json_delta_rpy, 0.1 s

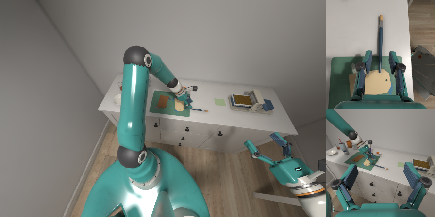R 451 -50 312, 39 91 -14, 92 -39 2, 96. L 522 298 69, 42 -46 -78, -74 -67 0, 38. Camera 102 56 691, 33 44 -84, 80 -60 0

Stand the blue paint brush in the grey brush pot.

{"left": {"position": {"x": 5.1, "y": -5.7, "z": -13.1}}}
